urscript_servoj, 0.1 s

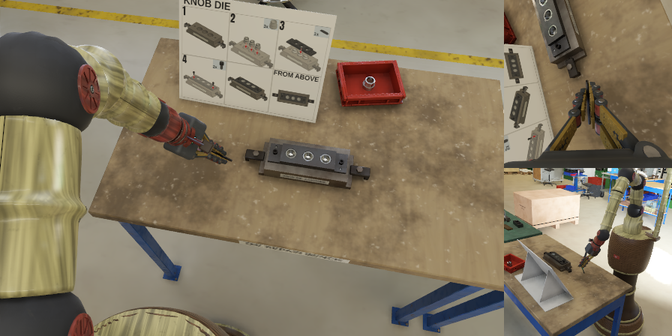R joints -10 14 49 90 -59 29 -3, 592 -21 78, 24 -38 -89, -87 32 -38, 5. Torso joints 315. Base. Camera 89 -196 968, 47 8 -88, 13 -99 -2
servoj([-0.1696, 0.2440, 0.8614, 1.5629, -1.0357, 0.5097, -0.0562])
rq_move(246)
set_torso([0.315])
set_base([0.000, 0.000, 0.0000])

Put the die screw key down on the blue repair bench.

servoj([-0.2304, 0.2598, 0.9577, 1.4961, -1.1638, 0.5302, 0.0955])
rq_move(255)
set_base([0.000, 0.000, 0.0002])
